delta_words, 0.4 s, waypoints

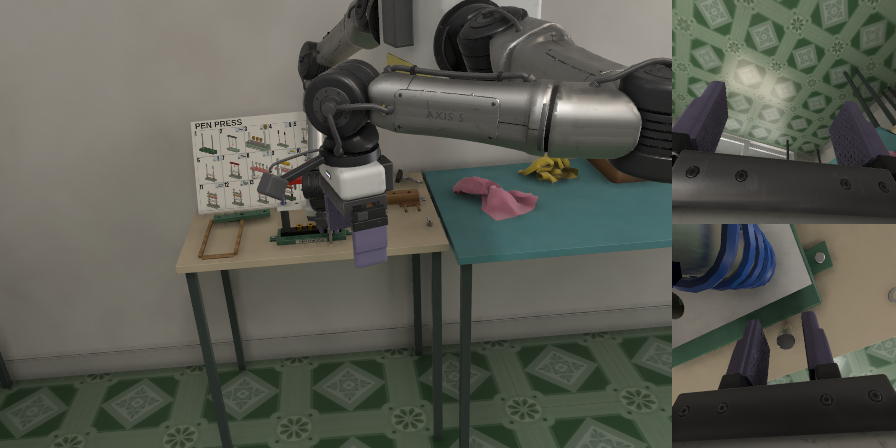R -83 812 1616, 10 90 42, 97 0 -23, 32. L -5 369 701, 0 100 0, -30 0 95, 94. Base. Camera 1628, -4 45 89, 100 8 0

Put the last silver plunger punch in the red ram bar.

R right 0 tipaway 0 close 32 B500500500
